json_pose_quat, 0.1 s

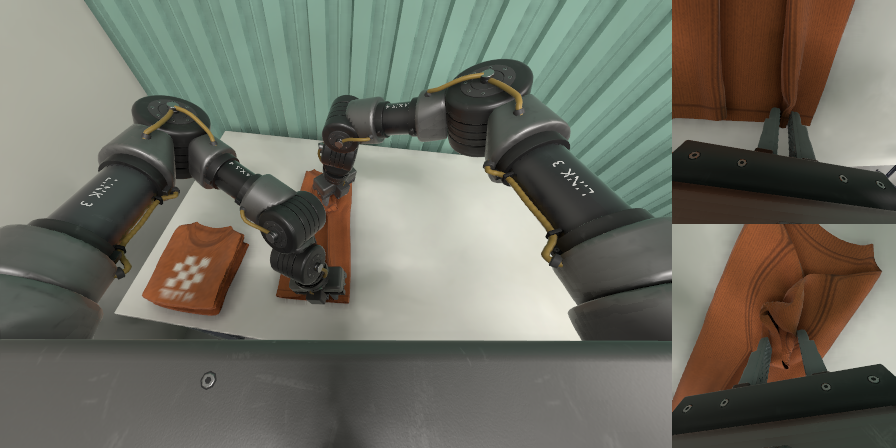R 576 15 38, 14 11 -98, 61 -79 0, 35. L 291 14 24, -2 -25 -97, -9 -96 25, 13. Base. Head 0 58. Camera 119 0 620, 53 0 -85, 0 -100 0
{"right": {"position": [0.576, 0.015, 0.038], "rotation": [0.029, -0.942, -0.324, -0.085], "gripper": 0.035}, "left": {"position": [0.291, 0.014, 0.024], "rotation": [0.128, 0.991, -0.046, -0.003], "gripper": 0.013}, "base": [0.000, 0.000, 0.000], "head": [0.003, 1.011]}

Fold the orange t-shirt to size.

{"right": {"position": [0.576, 0.016, 0.038], "rotation": [0.029, -0.942, -0.323, -0.085], "gripper": 0.032}, "left": {"position": [0.290, 0.014, 0.024], "gripper": 0.010}}
